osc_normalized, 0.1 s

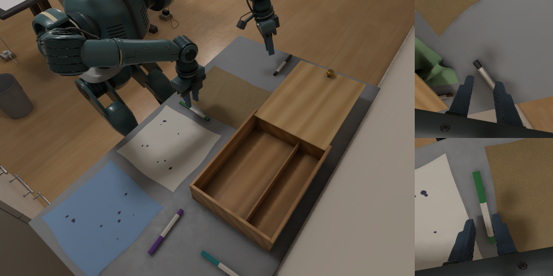R 424 -55 60, -1 0 -100, 6 100 0, 26. L 529 286 99, 31 2 -95, -66 73 -19, 30. Base. Camera 897 -526 739, -40 44 -80, 80 60 -6

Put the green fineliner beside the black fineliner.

[0.003, 0.000, -0.018, 0.000, 0.000, 0.000, 0.53, 0.021, 0.036, -0.012, -0.028, 0.032, 0.106, 0.46, 0.000, 0.000, 0.000]
